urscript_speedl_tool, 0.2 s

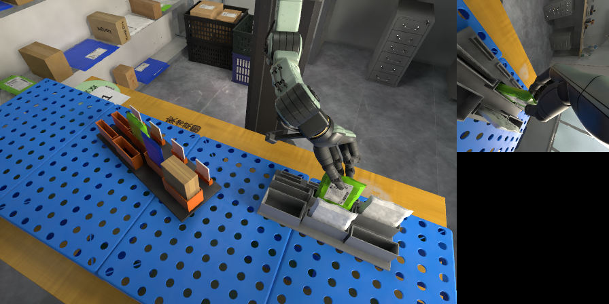R 294 546 378, 40 72 -57, 61 26 75, 18, tips 19 37 148, 31 74 150, 8 74 149, -13 48 73. Camera 774, 1 76 65, 100 -1 0

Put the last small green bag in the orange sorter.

speedl(in_tool([-0.078, -0.010, -0.092, 0.00, 0.00, 0.00]), a=5)
rq_move(247)
set_thumb([0.000, 0.000, 0.000])
set_index([0.000, 0.000, 0.000])
set_middle([0.000, 0.000, 0.000])
set_ring([0.000, 0.005, -0.012])
